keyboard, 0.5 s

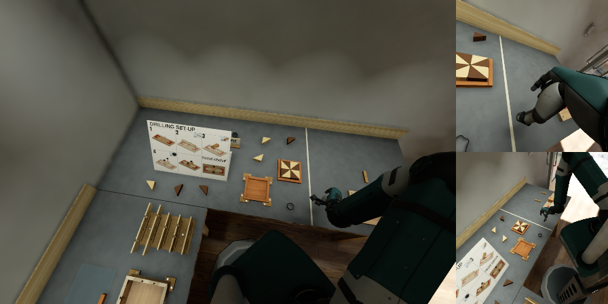R 443 842 238, -8 98 17, 76 -5 65, 40, tips 15 9 124, 15 85 125, 6 43 74. Base. Head 53 60. Camera 955, 0 87 50, 100 0 0

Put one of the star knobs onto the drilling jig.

> a109 f22 s38 k8 q24 l7
